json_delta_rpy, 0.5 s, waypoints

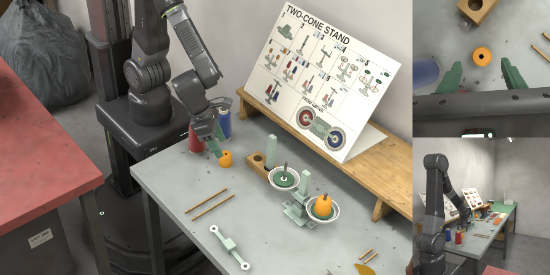R 418 16 872, 29 29 -91, 70 -71 0, 62. Base. Camera 1271 -694 1888, -59 46 -66, 61 79 -1

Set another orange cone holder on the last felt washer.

{"arm": {"position": {"x": 14.0, "y": 12.3, "z": -41.7}, "rotation": {"roll": 0.1, "pitch": 0.0, "yaw": 0.1}}, "base": {"forward": 0.0, "left": 0.1, "turn_left": 0.0}}
